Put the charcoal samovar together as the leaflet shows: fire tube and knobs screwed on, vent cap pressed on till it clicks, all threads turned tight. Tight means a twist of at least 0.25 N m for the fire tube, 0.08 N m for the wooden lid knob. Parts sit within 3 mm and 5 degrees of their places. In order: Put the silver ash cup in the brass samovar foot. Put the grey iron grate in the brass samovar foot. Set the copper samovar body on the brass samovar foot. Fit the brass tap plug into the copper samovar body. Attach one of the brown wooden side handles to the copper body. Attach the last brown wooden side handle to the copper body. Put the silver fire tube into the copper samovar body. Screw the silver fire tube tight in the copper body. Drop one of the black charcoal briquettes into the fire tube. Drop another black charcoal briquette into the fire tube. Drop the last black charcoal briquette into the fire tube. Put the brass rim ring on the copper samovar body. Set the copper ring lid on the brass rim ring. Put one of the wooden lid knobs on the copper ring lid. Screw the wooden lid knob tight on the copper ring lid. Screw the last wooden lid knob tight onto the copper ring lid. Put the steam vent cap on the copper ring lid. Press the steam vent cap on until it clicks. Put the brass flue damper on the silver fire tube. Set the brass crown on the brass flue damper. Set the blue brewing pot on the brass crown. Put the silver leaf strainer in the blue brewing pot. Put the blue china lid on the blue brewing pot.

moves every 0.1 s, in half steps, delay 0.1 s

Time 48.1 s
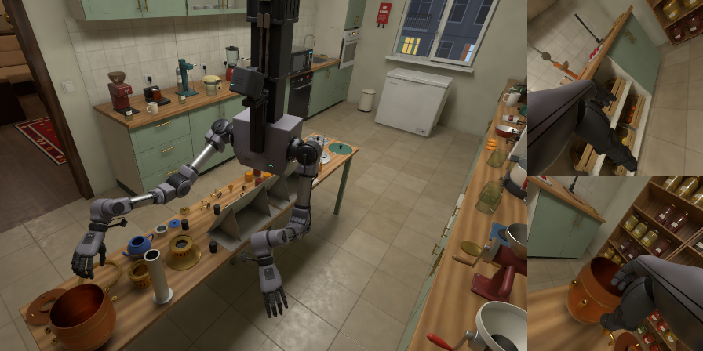C534 R349720414497596474491474404055t515512624i524582625m505582625r486582622l465582609e403692509 L510743403521597485488517598096t515512623i526395624m505394625r484394622l460398603e545732493

B508497505
hold
hold
hold
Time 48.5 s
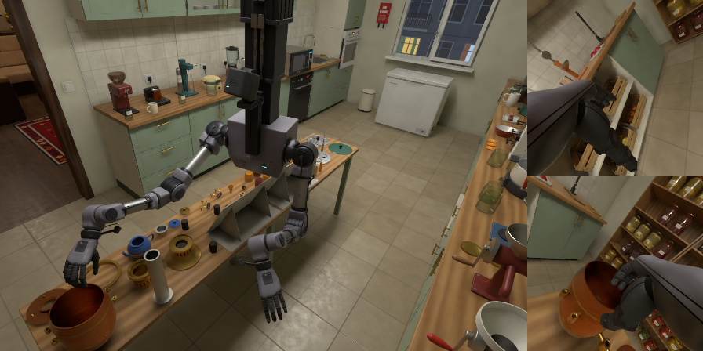C534 R350721410497597474492474404055t515512624i524582625m505582625r486582622l465582609e402692507 L511744401522597486486517598096t515512623i526395624m505394625r484394622l460398603e544732492

hold
hold
hold
hold
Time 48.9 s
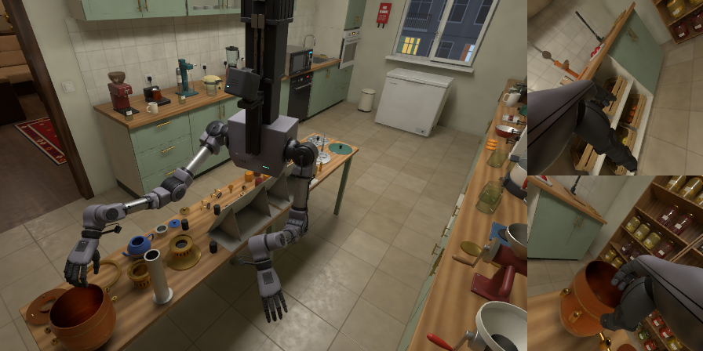C534 R349720410497596474492474404055t515512624i524582625m505582625r486582622l465582609e402693507 L510744401521597486486517598096t515512623i526395624m505394625r484394622l460398603e544732493

hold
R500500500
R500502502
hold
hold
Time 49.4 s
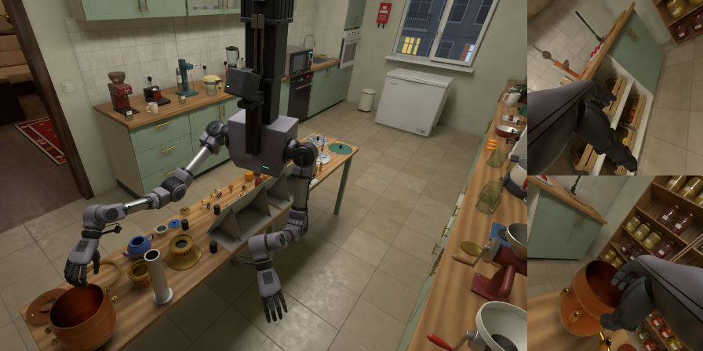C534 R349721411497596474492474404055t515512624i524582625m505582625r486582622l465582609e402693507 L510744401521597486486517598096t515512623i526395624m505394625r484394622l460398603e544732492

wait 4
R502504500
R502512500
R500524500
R500532500502500498500
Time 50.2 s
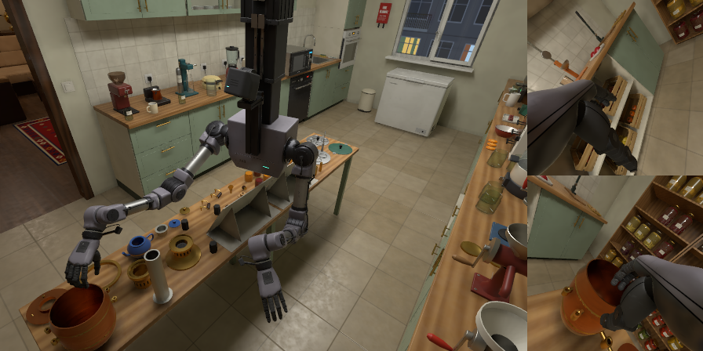C534 R349723411497596474492474404055t515512624i524582625m505582625r486582622l465582609e403693507 L510744401521597486486517598096t515512623i526395624m505394625r484394622l460398603e544732492

R500540500
R500544500
R502542500
R502534500
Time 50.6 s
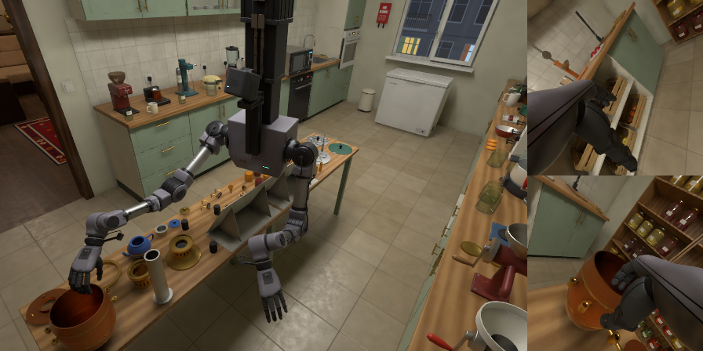C534 R350732411498597475492475404055t515512624i524582625m505582625r486582622l465582609e403694507 L510744401521597486486517598096t515512623i526395624m505394625r484394622l460398603e544732492

R500526500
R498516502t500502500i500498500m500498500r500498500l500498500
Rt500505500i500495500m500495500r500495500
R500504502500498500500
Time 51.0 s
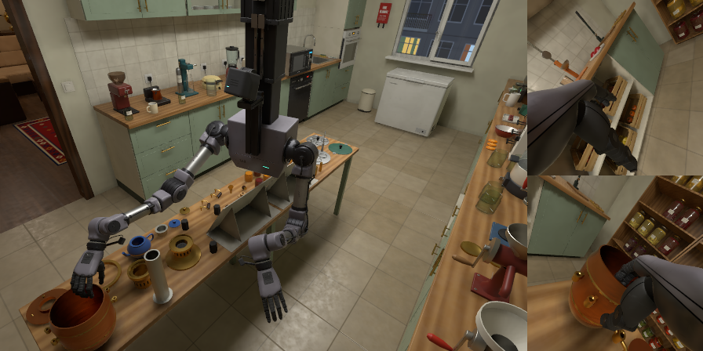C534 R350736410498597475492475404052t515514624i524580625m505580625r486580622l465582609e403694507 L510744401521597486486517598096t515512623i526395624m505394625r484394622l460398603e544732492

R500504502500500500500t500504500i500495500m500495500r500495500
Rt500504500i500495500m500495500r500495500
Rt500504500i500495500m500495500r500495500
Rt500504500i500495500m500495500r500495500
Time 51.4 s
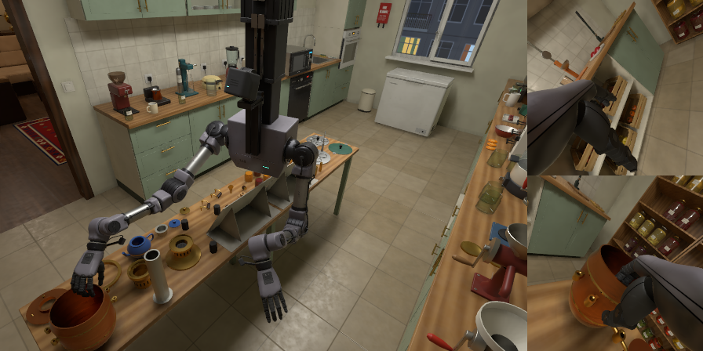C534 R350736410498597475492475404040t515519625i523574625m505574625r487574622l465582609e403694507 L510744401521597486486517598096t515512623i526395624m505394625r484394622l460398603e544732492

Rt500504500i500495500m500495500r500495500
Rt500504500i500495500m500495500r500495500
Rt500504500i500495500m500495500r500495500
R500500502500500498500t500504500i500495500m500495500r500495500
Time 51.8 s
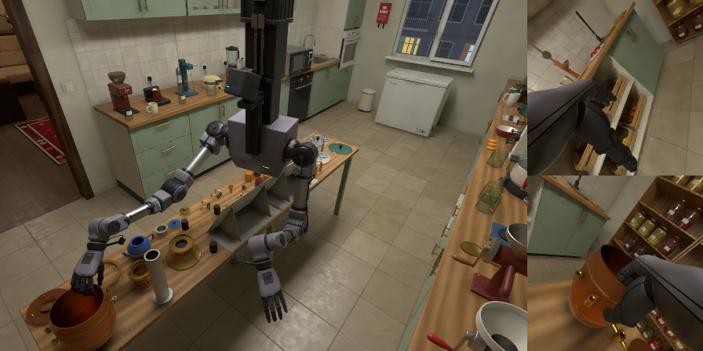C534 R350736411498597475493475404029t515524625i522568625m505568625r487568622l465582609e403694507 L510744401521597486486517598096t515512623i526395624m505394625r484394622l460398603e544732492

Rt500504500i500495500m500495500r500495500
Rt500505500i499495500m500495500r500495500
R498502502500502500500t500505500i499495500m500495500r500495500
Rt500505500i499494500m500495500r500495500
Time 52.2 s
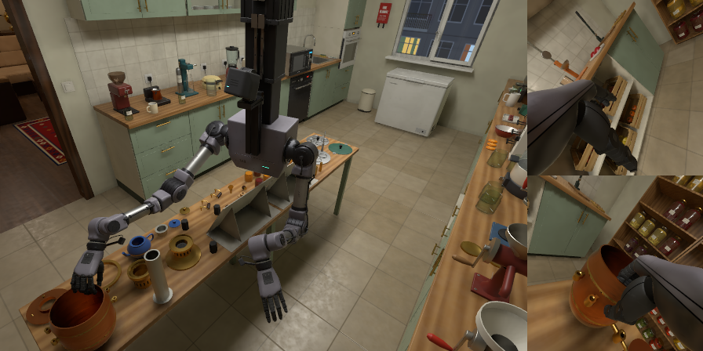C534 R350736411498597475493475404018t515529625i522562626m505562625r488562622l465582609e403694507 L510744401521597486486517598096t515512623i526395624m505394625r484394622l460398603e544732492

Rt500504500i499494500m500495500r500495500
Rt500505500i499494500m500495500r500495500
Rt500505500i499494500m500495500r500495500
Rt500505500i499494500m500495500r500495500
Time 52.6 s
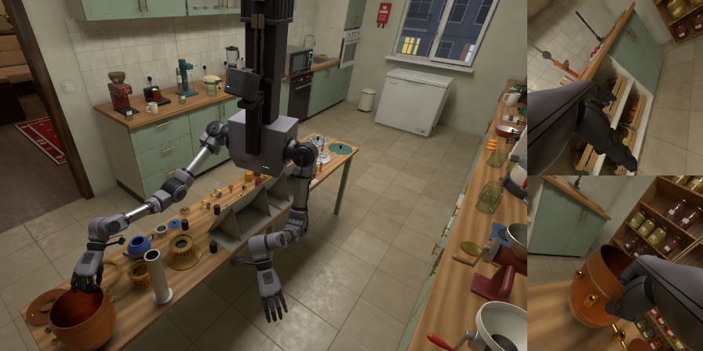C534 R350736411498597475492475404006t515534625i521555626m505556625r488556622l465582609e403694507 L510744401521597486486517598096t515512623i526395624m505394625r484394622l460398603e544732492

Rt500505500i500498499m500495500r500495500
Rt500502499i500495498m500500499r500495500l500498501
R502502502t502521492i499485494m500497498r501494500l500497501
Rt505538481i498478489m500493495
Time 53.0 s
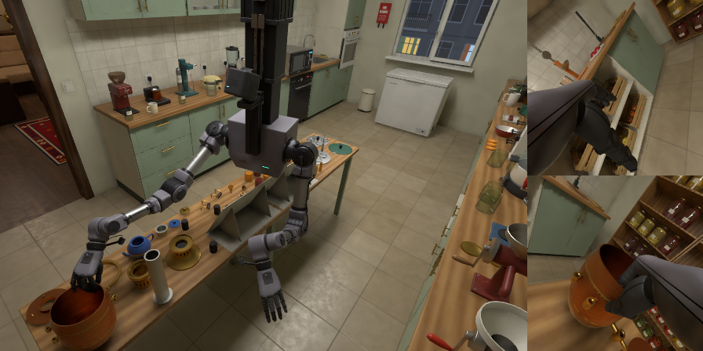C534 R349736411498597475492475403005t514533625i521552626m505552624r489550622l465580610e403694507 L510744401521597486486517598096t515512623i526395624m505394625r484394622l460398603e544732492

Rt508547472i498476487m500490494
Ri498479488r501492496
Rt508544474i499484492m500494497r501489494l500499500
Rm500493497
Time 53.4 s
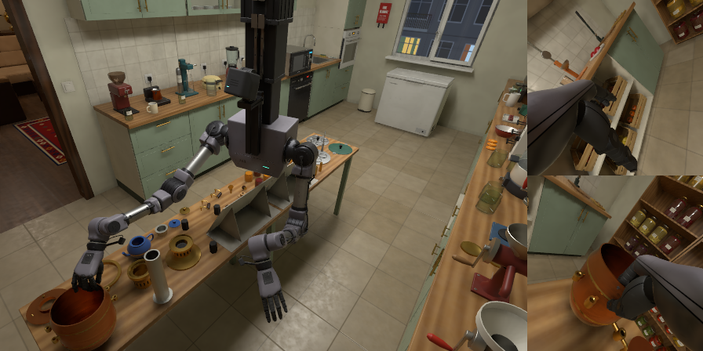C534 R350737411498597476492476403000t514537624i521548624m505548622r489550623l465579610e403694507 L510744401521597486486517598096t515512623i526395624m505394625r484394622l460398603e544732492

Ri499482491
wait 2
R498496498
Rt509543475m500493496l499499500
hold
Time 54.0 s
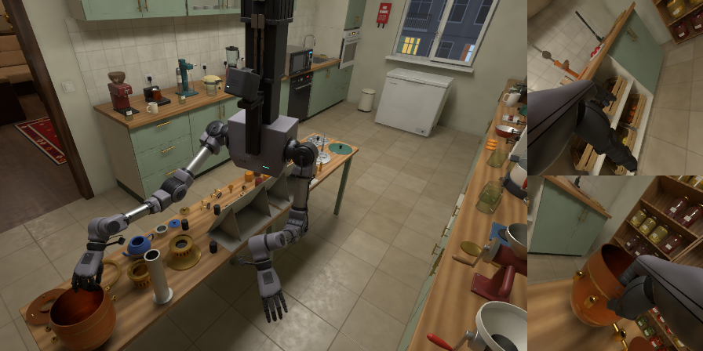C534 R350736411498597477492477403000t514537624i521549624m505548623r489550623l465579610e403693507 L510744401521597486486517598096t515512623i526395624m505394625r484394622l460398603e544732492

hold
R498490500i499483492l499499500
R498480500l499499500
R496462499
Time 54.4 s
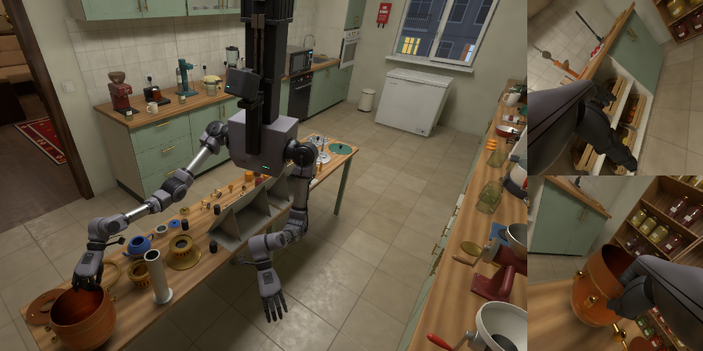C534 R350736411499597477492477403000t514537624i521550625m505548623r489550623l465578610e403693507 L511744401522597486486517598096t515512623i526395624m505394625r484394622l460398603e544732492

R494444497i498481490l500499500
R493434493
R493434493
R495434493
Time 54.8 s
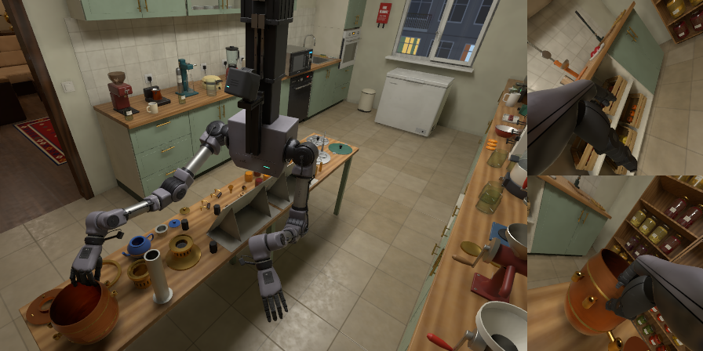C534 R350727412499598478492478403000t516535625i521552625m505547622r489549622l466577610e403692506 L511744401522597486486517598096t515512623i526395624m505394625r484394622l460398603e544732492

R495450495
hold
hold
hold
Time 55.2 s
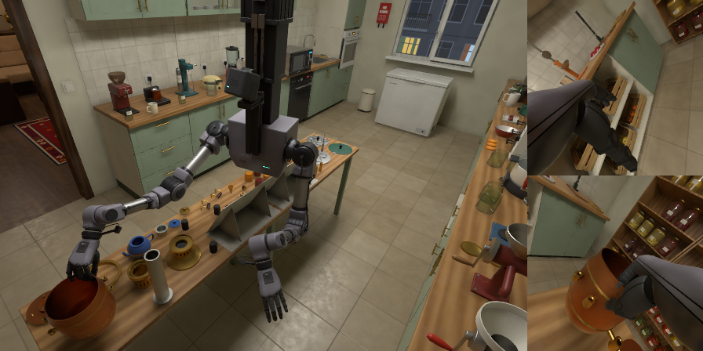C534 R350722412499598478492478403000t516535625i521551625m505547622r489549622l466577610e402691506 L511744401522597486486517598096t515512623i526395624m505394625r484394622l460398603e544732492

R497484495489500502500
R497484493487500504500
hold
hold
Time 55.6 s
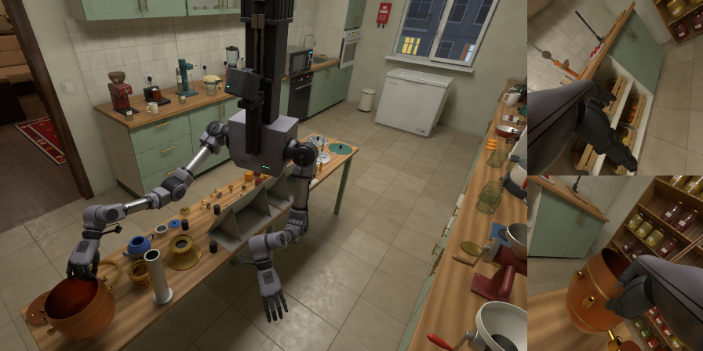C534 R350722411498597476492476403000t516535625i521551625m505547622r489549622l466577610e402692506 L511744401522597486486517598096t515512623i526395624m505394625r484394622l460398603e544732492

R494488497491500503500
hold
R494484497489500502500 L496496497
R496478497e500492502 L496490497e500492500
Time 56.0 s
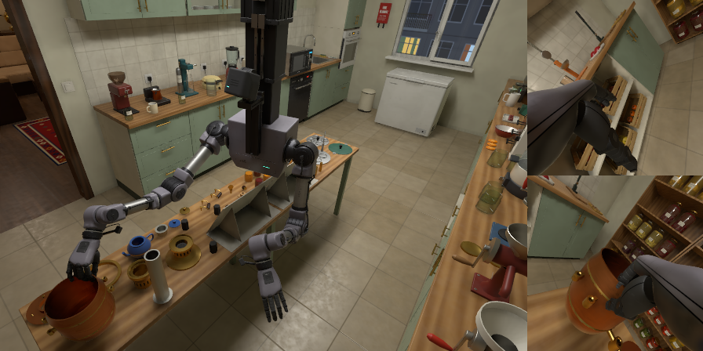C534 R350722411498597475492475403000t516535625i521552625m505547622r489549622l466577610e402693507 L511744401522597486486517598096t515512623i526395624m505394625r484394622l460398603e544732492

R496470497e500480500 L496480497e500480500
R497458495t506544474i498475488r501493497l500499500e500472500 L497472495e500472500
R497452495e500470500 L497466495e500468498
R496442497e500460500 L496454497e500458498
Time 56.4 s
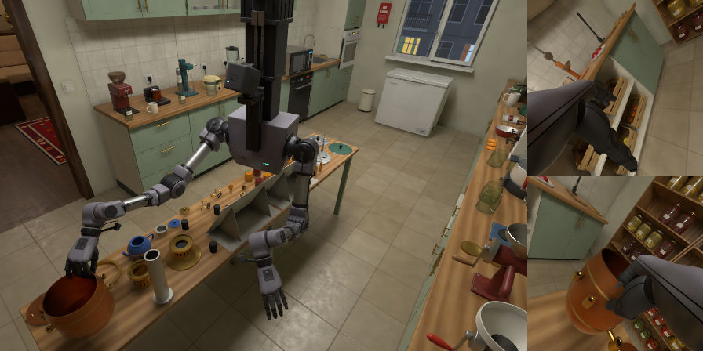C534 R350716411499597475492475403000t515535625i521552625m505547622r489549622l466576610e402686507 L511738401522597486486517598096t515512623i526395624m505394625r484394622l460398603e544726493

R496436497e500458502 L496446497e501456496
R496430497e500456500 L497440495e499454494
R496432497e500456500 L499442496e499454496
R496438497e500458502 L496452497e500456500
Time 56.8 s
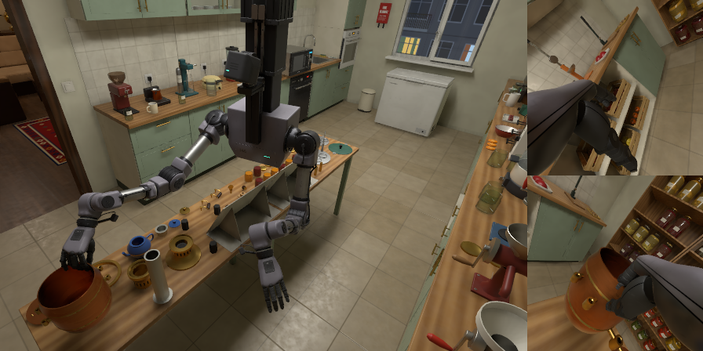C534 R350704411499597475492475403000t514534625i521551625m505546622r489550623l466576610e402675506 L511726401522597486486517598096t515512623i526395624m505394625r484394622l460398603e544716492

R496442499i498476487m500496497r501492496l500499500e500458502 L496454497e500456500
R496444499e500458502 L498454498e500456500
R496444497e500460502 L498454498e500456500
R496442497t508546473i498478488e500458502 L496456497e500456500
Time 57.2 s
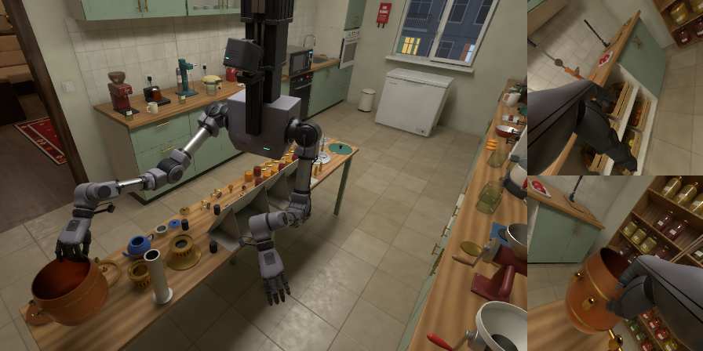C534 R350694411499597475492475403000t514534625i521550624m505546622r489549622l466576610e402665507 L511716401522597486486517598096t515512623i526395624m505394625r484394622l460398603e544706492

R498442498e500458502 L496454497e500456500
R496444497e500460502 L496456497e500458500
R498442498e500458502 L498452498e500456498
R496442499e500460502 L496454497e500456498
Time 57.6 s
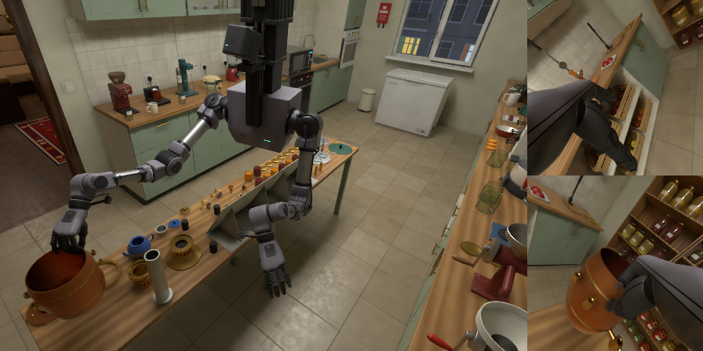C534 R350684411499597475492475403000t515535625i521550624m505547622r489549622l466576610e402655506 L511706401522597486486517598096t515512623i526395624m505394625r484394622l460398603e544696492

R496442497e500458502 L497452495e498456498
R496444497e500458502 L496454497e500456500
R498442498e500458502 L498454498e500456500
R498442500e500460502 L498454498e500456500
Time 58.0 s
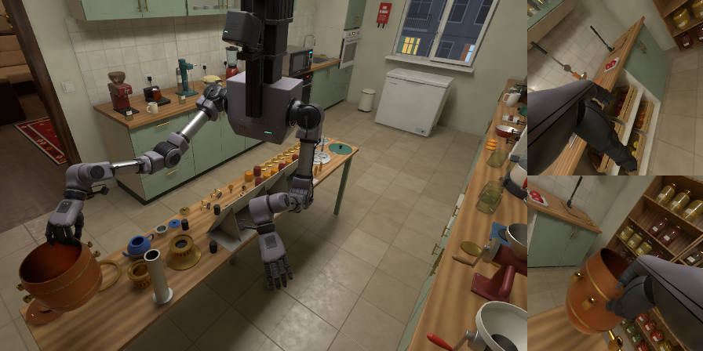C534 R350674411499597475492475403000t515535625i521550624m505547622r489549622l466576610e402645507 L511696401522597486486517598096t515512623i526395624m505394625r484394622l460398603e544686492

R496442497t509545473i498478489l499499500e500458502 L496454497e500456500
R496444497e500458502 L496454497e500456500
R496446497l499499500e500460502 L496458497e500456502
R496454499l500498500e502462502 L498466498e501458504
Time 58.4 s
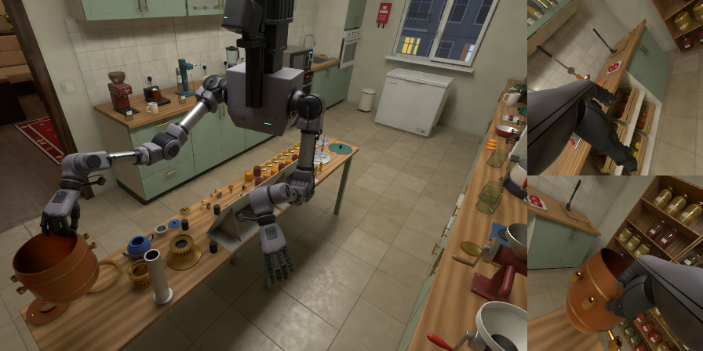C534 R350665411499597475492475403000t516535625i521551625m505547622r489549622l466575610e402635507 L511686401522597486486517598096t515512623i526395624m505394625r484394622l460398603e544676492

R498464500e502474502 L498476498e502470502
R498474500 L498484498
hold
hold
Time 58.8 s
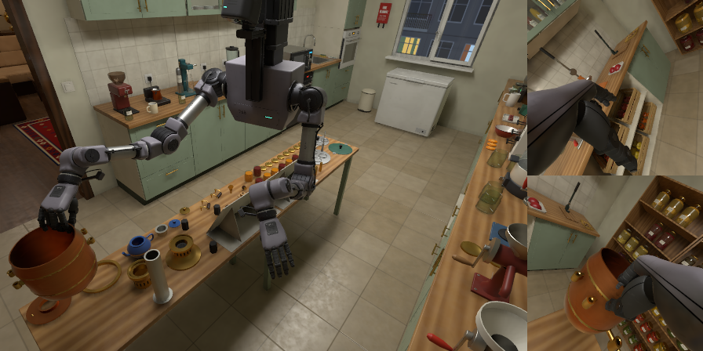C534 R350662411498597475492475404000t516535625i521551625m505547622r489549622l466574610e402632507 L511683401522597486486517598096t515512623i526395624m505394625r484394622l460398603e544671493

hold
hold
hold
R499492506
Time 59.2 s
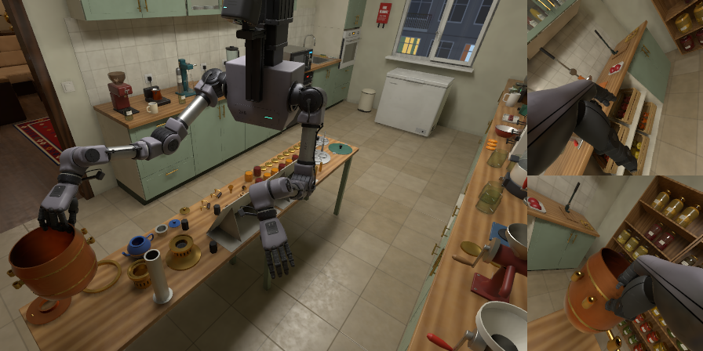C534 R350661411498597475492475404000t516535625i521551625m505547622r489549622l466574610e402632507 L511683401522597486486517598096t515512623i526395624m505394625r484394622l460398603e544671493

R504498521491500503500
R513506541
R520514558489500502500
R526520573
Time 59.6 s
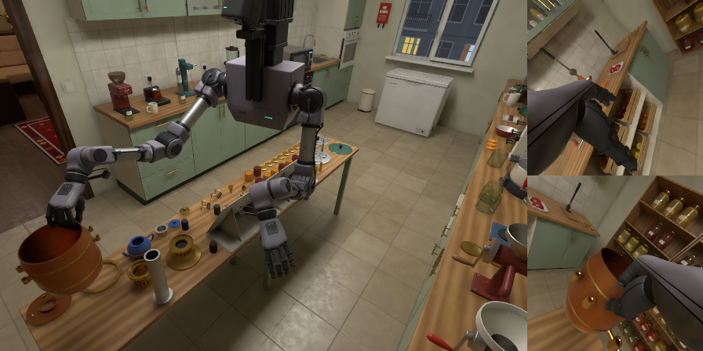C534 R353665420498597474492474404000t516535625i521551625m505547622r489549622l466574610e404644516 L511683401521597486486517598096t515512623i526395624m505394625r484394622l460398603e544671492

R528522584489500502500
R531524589489500502500
R531526591489500502500
R530526586488500500500
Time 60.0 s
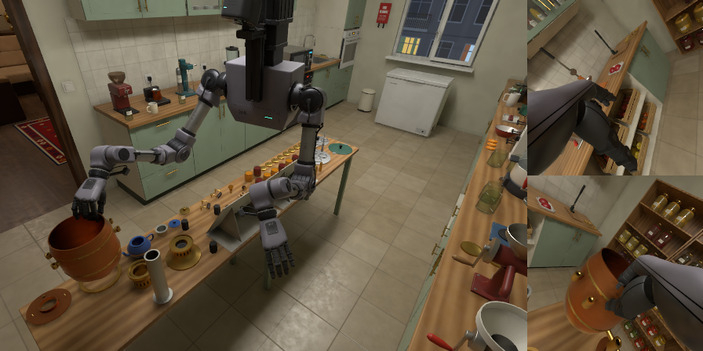C534 R359672437497596472492472404000t516534625i521551625m505546622r489549622l466574610e406657532 L511683401521597486486517598096t515512623i526395624m505394625r484394622l460398603e544671492

R530526586m500497498l500498500
R531526589489498502500
R532528587489498502500
R534528587487500502500
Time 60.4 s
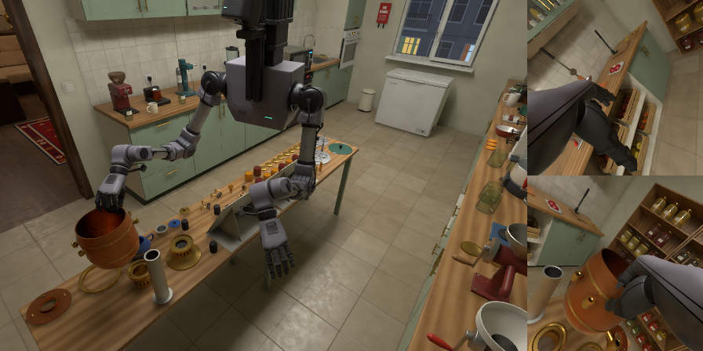C534 R366681456497595470492470405000t516534625i521551625m505546622r489549622l466573610e407665557 L511683401521597486486517598096t515512623i526395624m505394625r484394622l460398603e544671492

R538526584
R547526581487500502500
R556524575
R563524568487498502500
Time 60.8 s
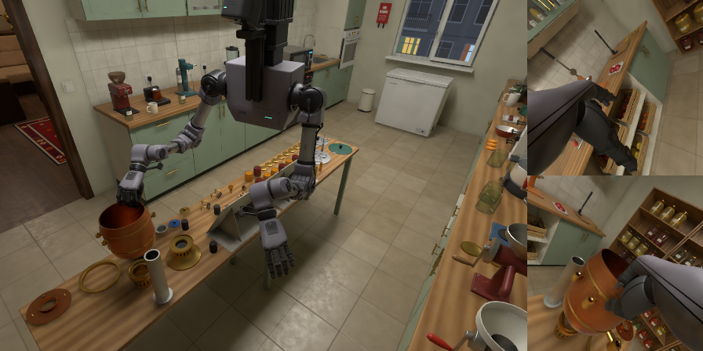C534 R378691477497595468491468406000t516534625i521551625m505546622r489549622l467573610e411665589 L511683401521597486486517598096t515512623i526395624m505394625r484394622l460398603e544671492

R569522561487498502500
R573522559487498502500
R573522561487498504500
R571522561487498504500
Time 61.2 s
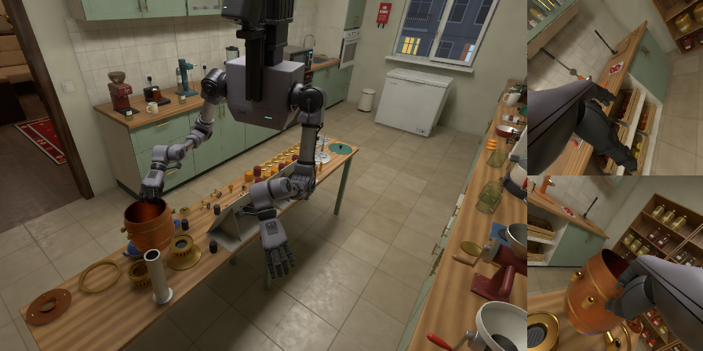C534 R393698491497594465492465407000t516534625i521551625m505546622r489549622l467573610e425664606 L511683401521597486486517598096t515512623i526395624m505394625r484394622l460398603e544671492

R571520559487500502500
R566518554487500502500
R557514546487498502500
R539506533t506546473m500498499l500498500
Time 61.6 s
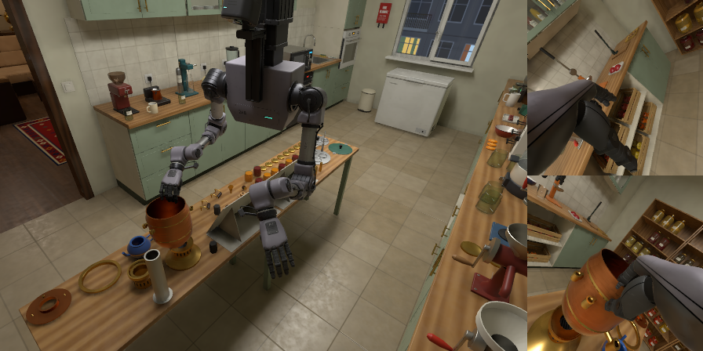C534 R408705503496593463493463408000t516534625i521551625m505546622r489549622l467573610e443661617 L511683401522597486486517598096t515512623i526395624m505394625r484394622l460398603e544671492

R521498520489500502500
R509492506
hold
R498488498
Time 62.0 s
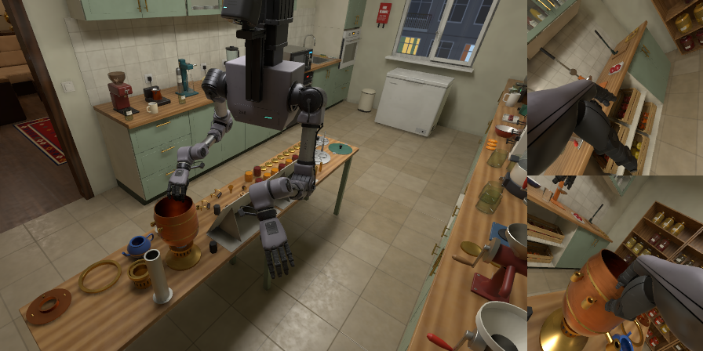C534 R411706506496592462493462408000t516533625i521551625m505546622r489549622l467572610e447659619 L511683401522597486486517598096t515512623i526395624m505394625r484394622l460398603e544671492

R498490500490500500500
R498490500
hold
L498500498
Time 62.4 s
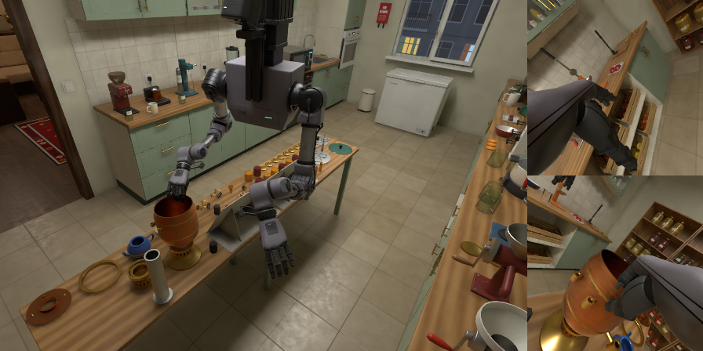C534 R411706506497592462493462408000t516533625i521551625m505546622r489549622l467572610e446659619 L511683401522597486486517598096t515512623i526395624m505394625r484394622l460398603e544671492

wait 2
R498488498
hold
Ri498476488m500499500l499499500
R500490498l499499500
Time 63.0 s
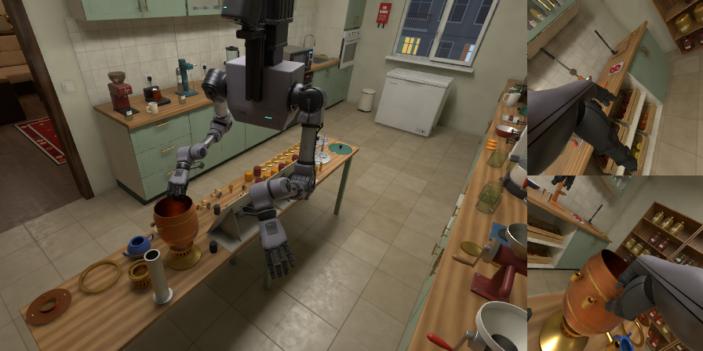C534 R411706506497592462493462408000t516533625i521551625m505546622r489549622l467572610e446659619 L511683401522597486486517598096t515512623i526395624m505394625r484394622l460398603e544671492

Rl499499500
Rt507547473m500498499l499499500
Rl499499500
Rl499499500
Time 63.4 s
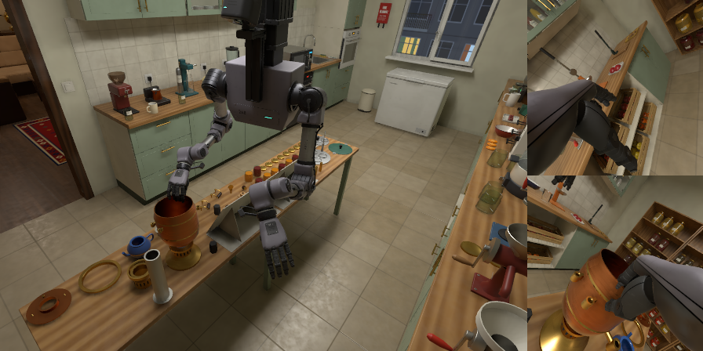C534 R411706506497592462493462408000t516533625i521551625m505546622r489549622l467572610e447659619 L511683401522597486486517598096t515512623i526395624m505394625r484394622l460398603e544671492

Rl499499500
Rl499499500
Rl499499500
Rl498499500
R498490498491498505500i498476487l498499500
R499496496493498507500l498499500
R501498496493496507500l498499500
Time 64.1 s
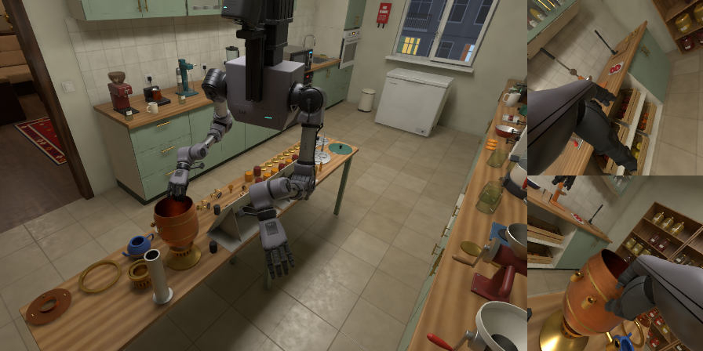C534 R411706506496592462494462408000t516533625i521550625m505546622r489549622l467572610e447660618 L511683401522597486486517598096t515512623i526395624m505394625r484394622l460398603e544671492

R503500496493496507500i498478489l498499500
R501500496494496509500l498499500
R501500494494496509500l498499500
R499500496m500499499l498499500
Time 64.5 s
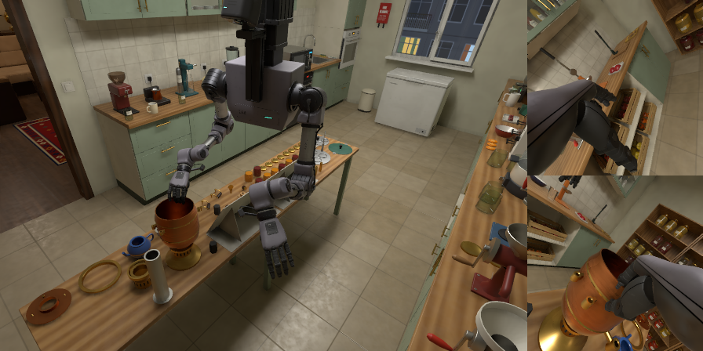C534 R411709505493593463498463407000t516533625i521551625m505546622r489549622l467572610e449661616 L511683401522597486486517598096t515512623i526395624m505394625r484394622l460398603e544671492

R498498500i498476488l498499500
R498498500493500503500l498499500
R498498500l498499500
R500498498l498498500
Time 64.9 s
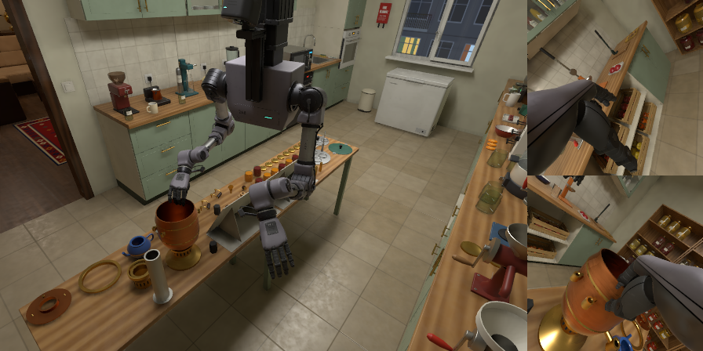C534 R411711505492593464499464407000t516533625i521551625m505546622r489549622l467573610e450662615 L511683401522597486486517598096t515512623i526395624m505394625r484394622l460398603e544671492

R500498500l498498500
R498498500l498498500
R498500500l498499500
R501500496l498499500
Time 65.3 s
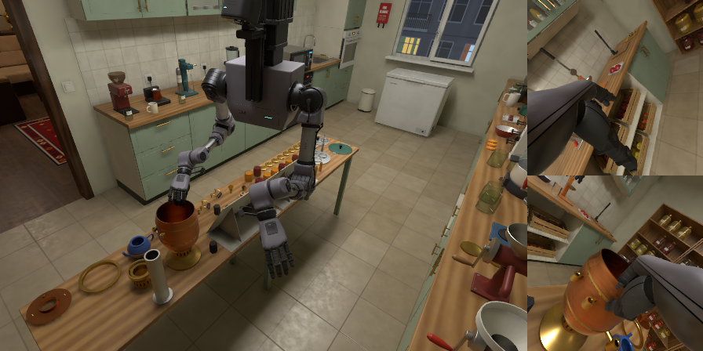C534 R411712505492593464499464407000t516533625i521550625m505546622r489549622l467572610e450662615 L510683401521597486486517598096t515512623i526395624m505394625r484394622l460398603e544671492

R500490498491500503500l498499500
R501490496m500499500l498499500
Rl498499500
R498488498i498477488l498499500
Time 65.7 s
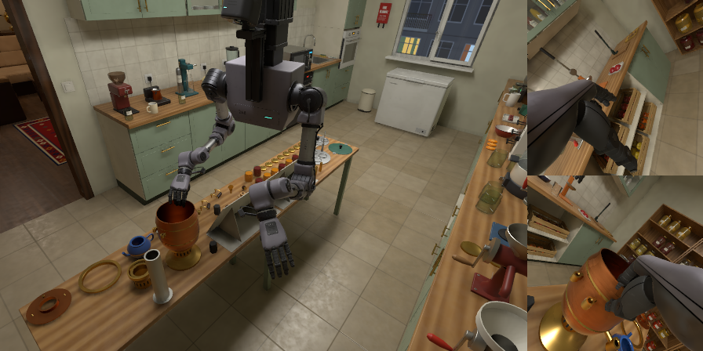C534 R411713505491593464499464407000t515533625i521550625m505546622r489549622l467573609e451662615 L511683401522597486486517598096t515512623i526395624m505394625r484394622l460398603e544671492

Rl498499500
Rl498499500
Rt507546474i498479489l498499500
R501498496500498500500t503524492i499489496r500496498l499499500
Rt500499500i500500501m500501500r500499500l500500501
